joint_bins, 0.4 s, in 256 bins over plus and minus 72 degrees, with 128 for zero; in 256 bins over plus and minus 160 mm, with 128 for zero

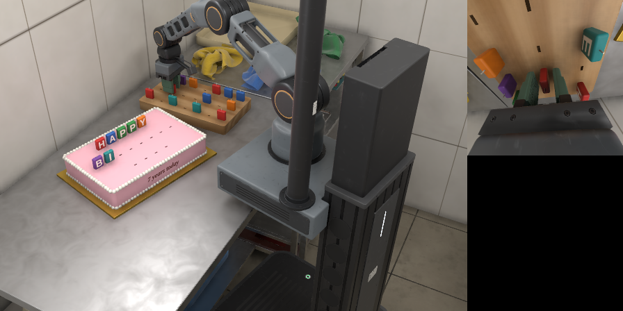R joints 8 59 68 0 54 -20, 633 -83 58, 0 0 -100, -20 98 0, 28. Torso joints 540. Base. Camera -643 1088 1082, 52 -60 -61, -76 -65 0

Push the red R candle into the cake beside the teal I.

128 129 128 128 128 128 0 128 128 128 128
